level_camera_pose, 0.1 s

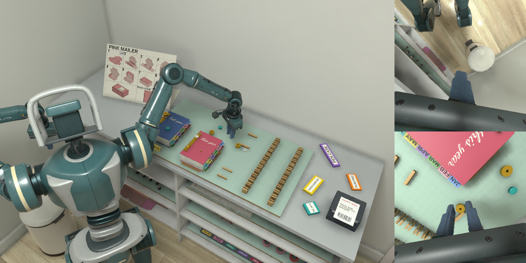R 166 1122 1159, -1 100 0, -41 -1 91, 22. L -642 1078 1033, 0 100 0, -99 0 -14, 0. Base. Camera 1233, 0 69 72, 100 -1 0
R541781540499600500459499591022 L340770508500600500401500486000 B500500500

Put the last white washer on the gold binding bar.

R549785539500600500445500583022
